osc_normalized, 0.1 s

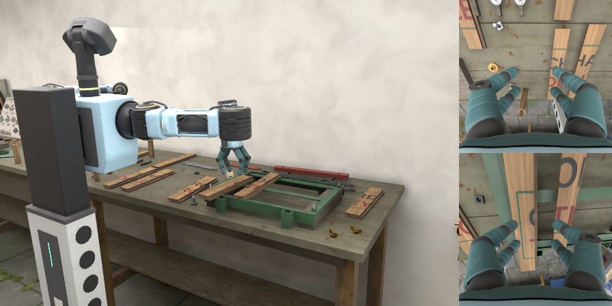R 378 -339 942, -3 -11 -99, -2 -99 11, 52, tips 19 -35 131, 19 34 131, -19 34 131, -19 -34 131. L 431 295 994, 0 0 -100, 0 -100 0, 51, tips 19 33 131, 19 -34 131, -19 -34 131, -19 34 131. Base. Camera -733 -1077 1357, 80 54 -25, 55 -83 -4

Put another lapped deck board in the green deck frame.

[-0.016, 0.022, 0.004, 0.005, 0.002, -0.002, 0.06, 0.000, 0.000, 0.000, 0.000, 0.000, 0.000, 0.000, 0.000, 0.000, 0.000, 0.000, 0.000, 0.000, 0.000, 0.000, 0.000, 0.000, 0.000, 0.08, 0.000, 0.000, 0.000, 0.000, 0.000, 0.000, 0.000, 0.000, 0.000, 0.000, 0.000, 0.000, 0.000, 0.000, 0.000]
